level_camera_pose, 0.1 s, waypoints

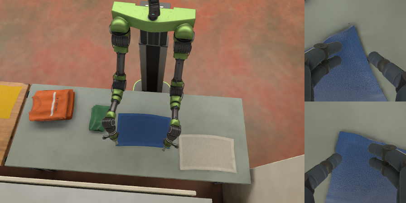R -271 1710 418, 0 100 0, -36 0 93, 38, tips 0 -28 145, 12 27 146, -12 27 146. L 146 1712 369, 0 100 0, -57 0 -82, 38, tips 0 28 146, 12 -27 147, -12 -28 146. Base. Camera 2599, 1 91 40, 100 -2 0
R432927355500600500464500593038t500500500i500500500m500500500 L537928342500600500443500418038t500500500i500500500m500500500 B500500500

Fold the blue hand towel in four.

R435935352500600500464501593039i500501500 L537935345 B500501500
